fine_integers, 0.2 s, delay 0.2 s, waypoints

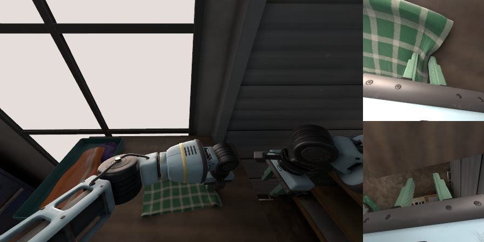R 376 -301 131, 0 1 -100, 100 1 0, 40. L 424 -129 13, 0 4 -100, 13 -99 -4, 23. Base. Head 0 38. Camera 185 0 555, 79 0 -61, 0 -100 0
37643,-30070,13104,-22078,-22256,-156,3993,42361,-12884,1317,-30912,-2024,-21,2330,0,0,0,17,6620

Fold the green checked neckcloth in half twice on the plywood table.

37662,-30078,13133,-22064,-22266,-82,3993,42159,-11885,717,-30962,-1915,122,700,12,-65,0,24,6621
